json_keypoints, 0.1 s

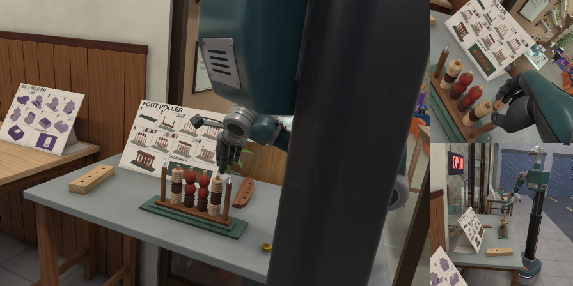R 413 -85 191, 19 -5 -98, 94 -28 20, 24, tips 15 27 124, 21 65 126, 4 67 126, -13 65 122, -28 68 109. Base. Camera -362 271 504, 88 -38 -28, -36 -93 9
{"arm": {"points": [389.8, -78.9, 308.5, 392.6, -79.1, 186.5, 433.6, -91.4, 195.3], "thumb": [15.1, 27.3, 124.5], "index": [21.1, 65.5, 125.7], "middle": [3.8, 66.6, 125.5], "ring": [-12.8, 65.4, 121.9], "little": [-28.0, 67.6, 109.5]}, "base": [0.0, 0.0, 0.000]}

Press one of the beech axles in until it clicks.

{"arm": {"points": [389.7, -78.9, 308.6, 397.0, -80.4, 187.6, 429.0, -90.0, 194.4], "thumb": [16.1, 36.3, 122.5], "index": [21.1, 60.5, 124.7], "middle": [3.8, 63.6, 124.5], "ring": [-12.8, 65.5, 121.5], "little": [-27.9, 66.9, 109.4]}, "base": [0.1, 0.1, 0.000]}
